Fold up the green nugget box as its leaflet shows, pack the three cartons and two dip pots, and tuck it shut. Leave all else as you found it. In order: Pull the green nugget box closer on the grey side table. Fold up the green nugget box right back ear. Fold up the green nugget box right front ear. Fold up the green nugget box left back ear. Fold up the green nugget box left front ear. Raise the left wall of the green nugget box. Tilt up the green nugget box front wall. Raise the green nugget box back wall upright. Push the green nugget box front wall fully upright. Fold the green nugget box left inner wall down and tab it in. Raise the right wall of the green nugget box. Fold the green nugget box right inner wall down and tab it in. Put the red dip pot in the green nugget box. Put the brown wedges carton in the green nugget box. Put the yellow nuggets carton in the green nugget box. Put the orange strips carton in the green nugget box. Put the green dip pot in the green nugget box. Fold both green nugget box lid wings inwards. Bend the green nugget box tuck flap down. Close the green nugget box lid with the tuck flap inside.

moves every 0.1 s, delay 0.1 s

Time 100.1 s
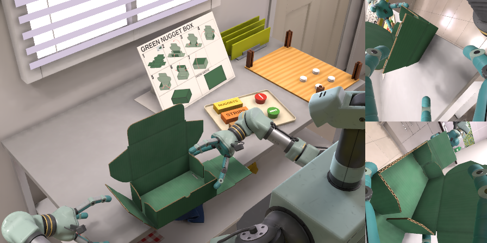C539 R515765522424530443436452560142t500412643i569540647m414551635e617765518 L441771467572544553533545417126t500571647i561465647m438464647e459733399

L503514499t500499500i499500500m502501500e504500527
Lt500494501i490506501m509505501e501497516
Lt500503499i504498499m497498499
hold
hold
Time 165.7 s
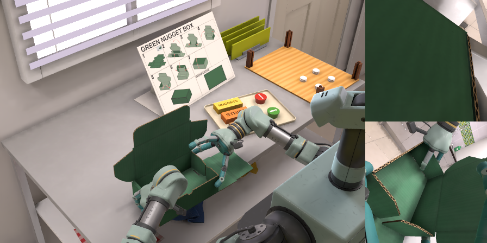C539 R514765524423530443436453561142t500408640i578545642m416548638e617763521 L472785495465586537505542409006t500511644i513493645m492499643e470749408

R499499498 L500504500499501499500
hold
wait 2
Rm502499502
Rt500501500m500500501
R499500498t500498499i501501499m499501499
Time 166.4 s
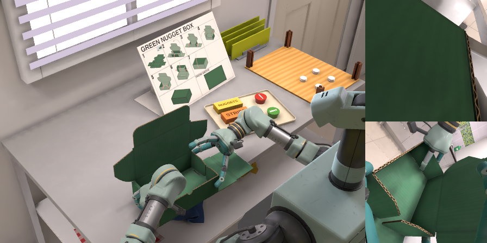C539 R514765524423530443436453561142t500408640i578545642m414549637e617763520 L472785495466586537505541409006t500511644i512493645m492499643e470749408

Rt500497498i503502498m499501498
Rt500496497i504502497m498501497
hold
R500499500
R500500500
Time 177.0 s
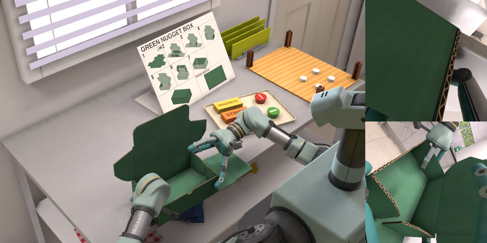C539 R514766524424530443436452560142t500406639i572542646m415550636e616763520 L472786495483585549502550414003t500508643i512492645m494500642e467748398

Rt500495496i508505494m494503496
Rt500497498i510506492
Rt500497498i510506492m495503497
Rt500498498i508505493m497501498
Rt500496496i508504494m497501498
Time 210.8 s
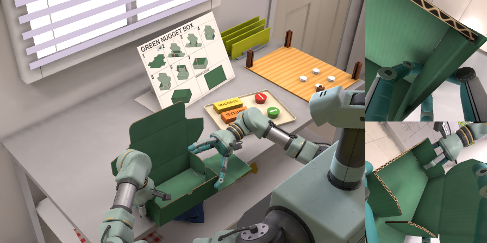C539 R514767524424530442436453560142t500408641i574543645m414550635e617763521 L471785495505598521512520403010t500513644i513493644m490497644e464738413

hold
hold
Lm507501497
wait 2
L502498500
L502498500499500501500
L502498500498500502500
L503498500497500503500
L503499500496499504500
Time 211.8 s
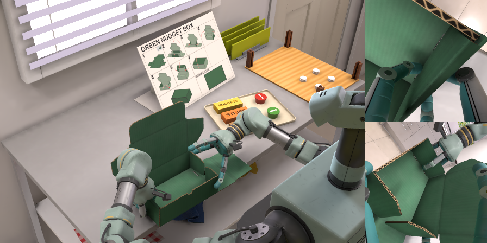C539 R514767524424530443436452560142t500408641i574543645m414550635e617763521 L471785495503598519511519402009t500513644i513493644m491497644e464737414

L503499501495499504500
L502500501495499504500
L502500501495499504500
L502500500495499504500
L503500500495499504500
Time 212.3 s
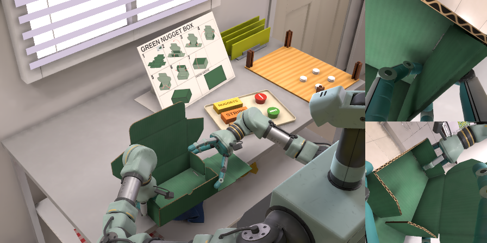C539 R514767524424530443436452560142t500408641i574543645m414550635e617763521 L472785495498599513512513402008t500513644i513493644m491498643e465735418

L503501500496499504500
L503501500496499503500
hold
hold
hold
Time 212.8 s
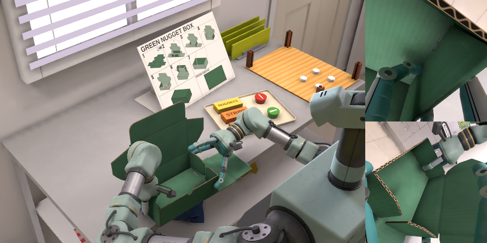C539 R514767524424530443436452560142t500408641i574543645m414550635e617763521 L472785495494599508512509401008t500513644i513493644m491498643e465733421

hold
Lt500498499i497502499m503500499
Lt500501500i499500500m501500500
L502500499t500502500i501499500m499499500
Lt500503500i502499500m498498500
Lt500504500i503498500m497497500
Lt500510501i508495501m490492502
L502499499t500521502i519489502m479485503
L501498499499500500500t500532501i529483501m469478501
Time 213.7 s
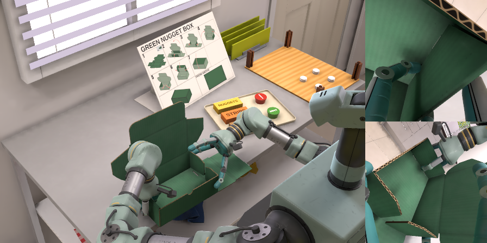C539 R514767524424529442436452560142t500408641i574543645m414550635e617763521 L472786496494599508512509401024t500521645i519489645m484494644e465734421

Lt500526500i531482499m474482500
Lt500512500i525486497m487492500
Lt500501500i508495499m498499500
L501498499500500499500t500497501i494503501m502501501
Li492504502
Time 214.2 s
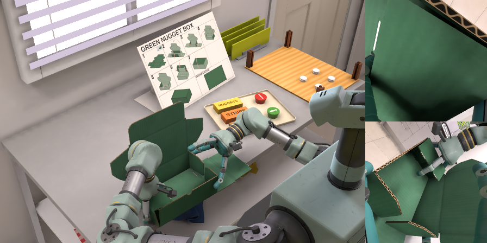C539 R514767524424529442436452560142t500408641i574543645m414550635e617763521 L472785495494600507512508401088t500548646i552470645m458476646e465733422

L501497499500500498500t500496500i493504502m505503500
L500497499501500498500t500494499i493504501m507504499
L500497499501500497500t500492499i491505500m510506499
L501497499502500497500t500492499i490506500m510505499
L501497498502500496500t500492499i489507499m509505499
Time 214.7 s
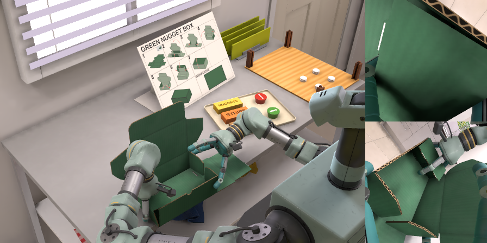C539 R514767524424529442436452560142t500408641i574543645m414550635e617763521 L472785496497600508512508401070t500540646i542475646m466481646e465733421

L501497498502500496500t500493499i490506499m508504498
L501497499502500496500m506503499
L502498499501500496500t500500501i496503500m501500500
L502498499501500496500t500503501i498501501m498498501
L502498499501500496500t500504501i500500501m497497501
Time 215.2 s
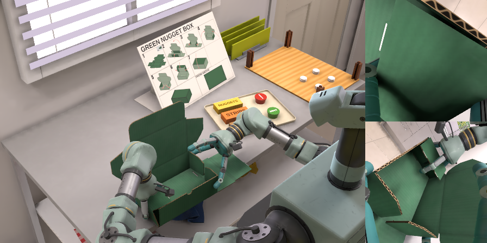C539 R514767524424529442436453561142t500408641i574543645m414550635e617763521 L473785495502599510513510401062t500536646i539477645m470484645e465734419

L501497499502500496500t500503500i501500501m497497501
L501497499502500496500i501500501m498498501
Lt500502500
Lm499498500
L501498499500500498500i500501500
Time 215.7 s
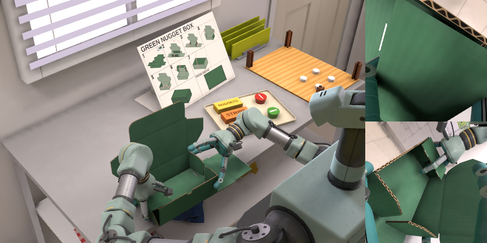C539 R514767524424529442436453561142t500408641i574543645m414550635e617763521 L473784496507599513513512402070t500540646i543475647m466481646e464734418

Lm499498500
Lt500501500
Li499501500
hold
hold
Lt500503501i501500500m497498501
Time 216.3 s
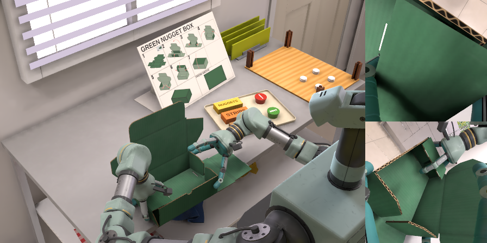C539 R514767524424529442436452561142t500408641i574543645m414550635e617763521 L473784496508599513513512402073t500542646i544474646m464480646e464734418

Lt500514502i508496501m488493502
Lt500523501i515491501m478487501
Lt500524500i516491500m477486500
Lt500519498i512493499m483490498
Lt500509499i506497499m492495498
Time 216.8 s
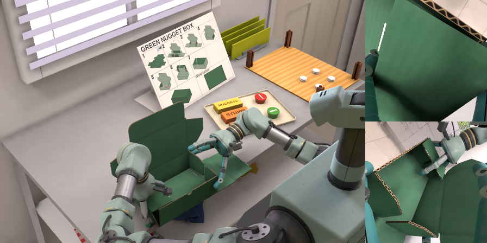C539 R514767524424529442436452560142t500408641i574543645m414550635e617763521 L473784496508599513513511402126t500571647i562464647m439465647e464734418

Li502499499
hold
hold
hold
hold
hold
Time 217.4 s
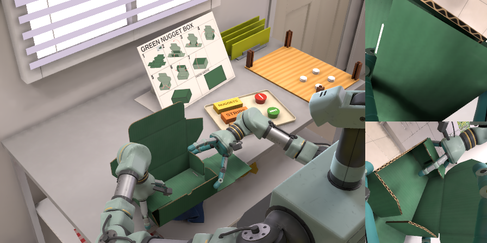C539 R514767524424529442436452560142t500408641i574543645m414550635e617763521 L473784496508599512513511402129t500572647i563464646m437464646e464734418

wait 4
L500498499
hold
hold
hold
L501498499
hold
hold
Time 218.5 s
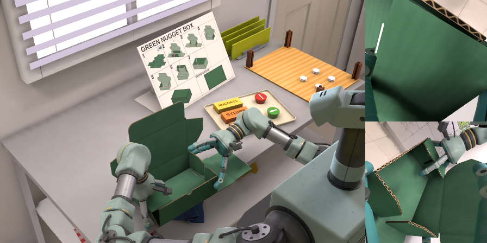C539 R514767524424529442436452560142t500408641i574543645m414550635e617763521 L473784496508599513513511402129t500572647i563464646m437464646e464734418

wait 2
L501498499
L500494498
L500488497
L499477496e496490502
L499465495
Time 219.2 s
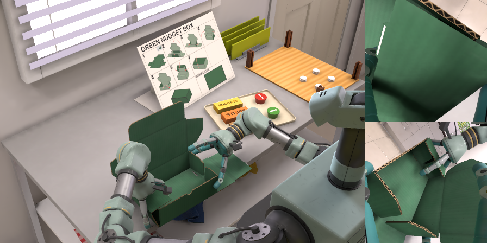C539 R514767524424529442436452560142t500408641i574543645m414550635e617763521 L473780495508599513513511402129t500572647i563464646m437464646e463732418

L498455494
L498450493m501500500
L497455493t500493500i495503500m505503500
L498466494501501499500
L498478495502501498500t500496500i495503500m505503500
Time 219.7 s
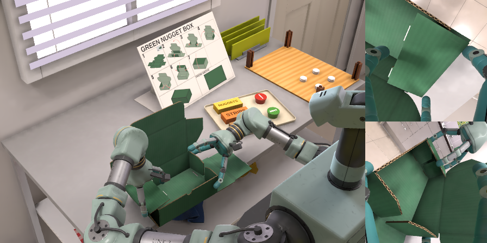C539 R514767524424529443436452560142t500408641i574543645m414550635e617763521 L472764493508599513513512402119t500566647i559466646m441466646e459722417

L498488496503501497500t500499500i494503500m505503500
L498494497503500496500i494503500m505503500
L499498497503500496500t500498500i494503501m505503501
L499499497503500496500t500497500i495503501m505503501
L498499496503501497500t500496500i495503500m505503500
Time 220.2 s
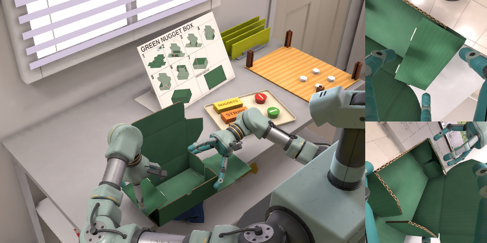C539 R514767524424529443436452560142t500408641i574543645m414550635e617763521 L471762492513598517513515402106t500564647i551470647m448470647e458722414

L498500496503501496500t500496500i496503500
L498500496504501496500t500496500i496503500m504502500
L498500497504500496500t500496500i496503500m504503500
L498499497504500497500t500496500i496502500m505503500
L499499497503500497500t500496500i496502500
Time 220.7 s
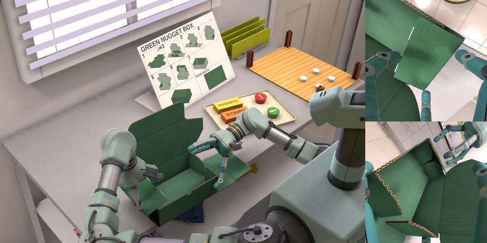C539 R514767524424529443436452560142t500408641i574543645m414550635e617763521 L470763491518596521513519403093t500558647i545474647m454474647e458724411

L499499497503500496500t500495500i496502500m504502500
L499499497503500496500t500496500i496502500m504502500
L498500497503500496500t500496500i496502500m504502500
L498500497504501496500t500496500i496502500m504502500
L498500497t500495500i496503500m504503500
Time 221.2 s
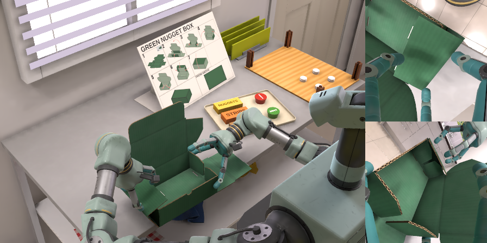C539 R514767524424529443436452560142t500408641i574543645m414550635e617763521 L469763491523594525514522403081t500552647i540477647m459476646e457726408

L499499497503501497500t500495500i496503500m504503500e502508497
Lt500495500i496503500m504502500
Lt500495500i496502500m504502500
L500499499501500499500t500495500i495502500m504502500
Lt500495500i495502500m504502500
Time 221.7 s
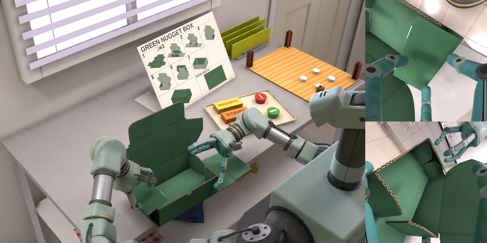C539 R514767524424529443436452560142t500408641i574543645m414550635e617763521 L469763490526593527514524404067t500544647i534480647m465480647e458728406

Lt500495500i495502500m504502500
L501498499t500495500i496503500m504502500
Lt500495500i496503500m504503500
Lt500495500i496503500m504503500
Lt500495500i496503500m504503500
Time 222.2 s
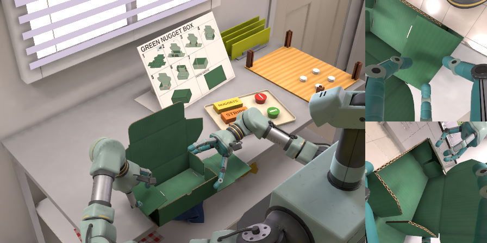C539 R514767524424529443436452560142t500408641i574543645m414550635e617763521 L469763490526592528514525404053t500537647i528484647m470483647e458728406

Lt500495500i495502500m504502500
Lt500495500i495502500m504502500
Lt500495500i495502500m504502500
Lt500495500i496503500m504502500
Lt500495500i496503500m504502500
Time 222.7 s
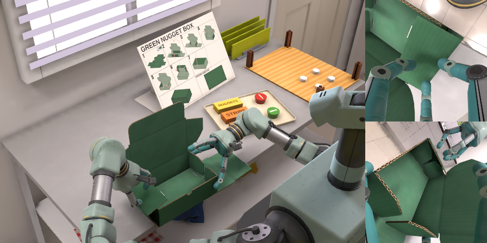C539 R514767524424529443436452560142t500408641i574543645m414550635e617763521 L469763490526592528514525404037t500528647i521488647m477487647e458728406

Lt500495500i496503500m504502500
Lt500495500i495503500m504502500
Lt500495500i495503500m504502500
Lt500495500i495503500m504502500
Lt500495500i495503500m504503500
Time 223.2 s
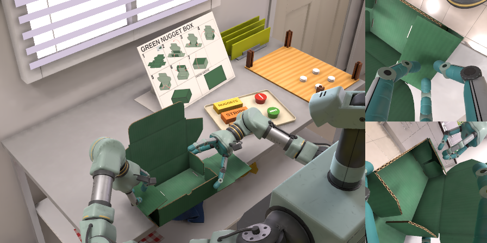C539 R514767524424529443436452560142t500408641i574543645m414550635e617763521 L469763490526592528514525404024t500521647i515492647m482489647e458728406

Lt500495500i495503500m504503500
Lt500495500i495503500m504503500
Lt500495500i495503500m505502500
Lt500495500i495503500m505502500
Lt500495500i495503500m505502500
